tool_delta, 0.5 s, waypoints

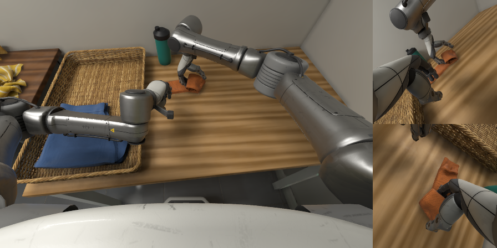R 46 540 569, 60 80 -3, -80 60 4, 66, tips 12 9 134, 25 91 135, 7 92 135, -11 91 132. L -82 499 411, 6 97 25, -20 26 -95, 38, tips 14 -23 134, 25 -77 135, 7 -78 135, -11 -78 132. Base. Head 0 58. Camera 1361, 0 85 53, 100 0 0

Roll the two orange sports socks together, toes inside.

R502513492474498497506t500500499i500505500m499506500r500503500 L500499500500500501501t500500500i500500500m500501500r500500500 B500500500
